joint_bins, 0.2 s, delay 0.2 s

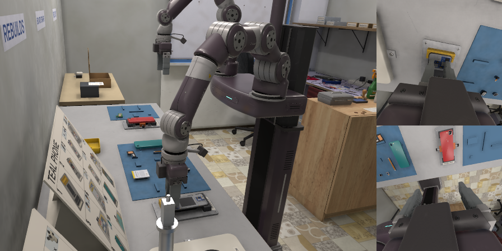R joints 8 1 13 122 0 44 -8, 346 -227 283, 0 0 -100, 0 -100 0, 94. L joints 28 52 26 69 0 33 -28, 473 407 40, 0 0 -100, 0 -100 0, 26. Torso joints 754. Base. Camera 690 1092 534, -32 -88 -35, -94 32 6

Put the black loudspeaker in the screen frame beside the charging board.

128 128 128 128 128 128 128 255 117 108 141 152 128 111 139 66 128 128 128 128
